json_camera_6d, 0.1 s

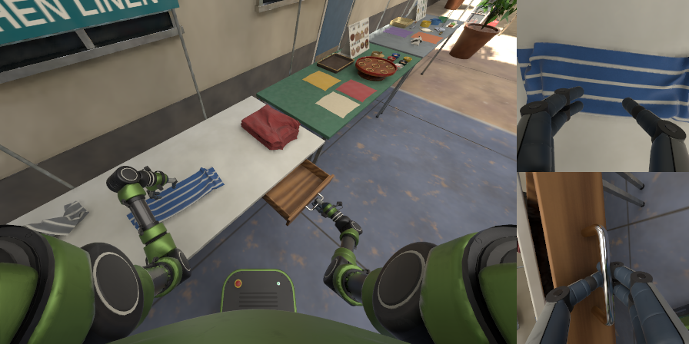R 331 181 1004, -35 -18 92, 45 83 34, 0, tips 0 0 139, 12 0 144, -12 -2 144. L -438 89 817, -14 44 89, 78 -50 37, 55, tips 0 37 146, 12 -35 147, -12 -35 146. Base. Head 0 55. Camera 1620, 0 -57 -82
{"right": {"position": [0.331, 0.181, 1.004], "rotation": [0.820, -0.534, 0.206, 0.454, 0.826, 0.335], "gripper": 0.000, "thumb": [0.000, 0.000, 0.139], "index": [0.012, 0.000, 0.144], "middle": [-0.012, -0.002, 0.144]}, "left": {"position": [-0.438, 0.089, 0.817], "rotation": [-0.606, -0.746, 0.275, 0.784, -0.501, 0.368], "gripper": 0.055, "thumb": [0.000, 0.037, 0.146], "index": [0.012, -0.035, 0.147], "middle": [-0.012, -0.035, 0.146]}, "base": [0.000, 0.000, 0.000], "head": [0.000, 0.960]}

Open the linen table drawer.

{"right": {"position": [0.350, 0.197, 0.991], "rotation": [0.820, -0.535, 0.205, 0.456, 0.826, 0.331], "gripper": 0.000, "thumb": [0.000, 0.017, 0.128], "index": [0.012, -0.022, 0.131], "middle": [-0.012, -0.020, 0.133]}, "left": {"position": [-0.439, 0.089, 0.817], "rotation": [-0.606, -0.746, 0.275, 0.783, -0.501, 0.367], "gripper": 0.055, "thumb": [0.000, 0.036, 0.146], "index": [0.012, -0.035, 0.147], "middle": [-0.012, -0.036, 0.146]}, "base": [0.000, 0.000, 0.000], "head": [-0.001, 0.957]}
